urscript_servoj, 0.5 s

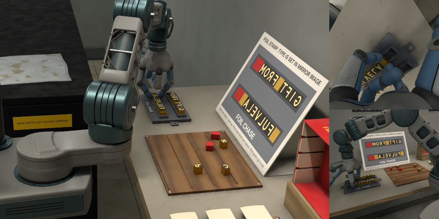R joints 0 -60 37 77 0 66 65, 457 402 28, 0 0 -100, 100 -7 0, 16, tips 0 -18 157, 125 0 136, 0 16 158, 24 0 98. Torso joints 532. Base. Camera -18 -1222 758, 27 87 -42, 96 -28 5
servoj([-0.0019, -1.0432, 0.6493, 1.3406, -0.0076, 1.1531, 1.1270])
rq_move(230)
set_thumb([0.000, -0.018, 0.157])
set_index([0.125, 0.000, 0.136])
set_middle([0.000, 0.016, 0.158])
set_ring([0.024, 0.000, 0.098])
set_torso([0.532])
set_base([0.000, 0.000, 0.0000])

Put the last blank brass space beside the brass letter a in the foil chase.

servoj([-0.0023, -1.0428, 0.6493, 1.3398, -0.0079, 1.1540, 1.1272])
rq_move(214)
set_thumb([0.000, -0.022, 0.157])
set_index([0.126, 0.000, 0.135])
set_middle([0.000, 0.023, 0.158])
set_ring([0.023, 0.000, 0.098])
